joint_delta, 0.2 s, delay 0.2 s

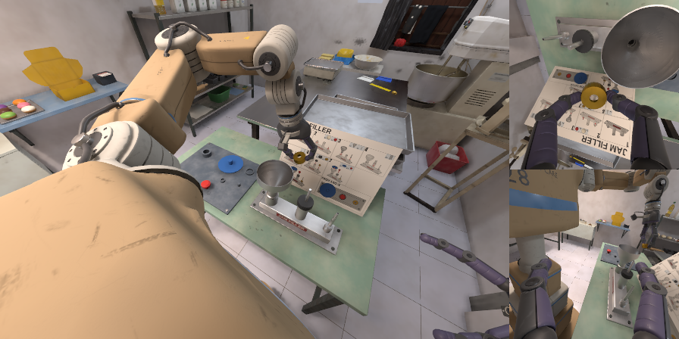R joints 78 32 -89 73 -51 71 111, 349 -71 1096, -50 85 -14, 84 52 16, 126, tips 0 -74 146, 0 74 147. L joints 110 56 -98 116 -76 1 89, 424 309 1067, 31 -14 -94, -42 87 -27, 32, tips 0 24 145, 0 -24 146. Torso joints 568. Base. Head 54 47. Camera 66 66 1438, 41 55 -73, 80 -59 0

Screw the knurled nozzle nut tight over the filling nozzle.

R500501503503499498502500 L590197372328556669963485t500473488i500537481
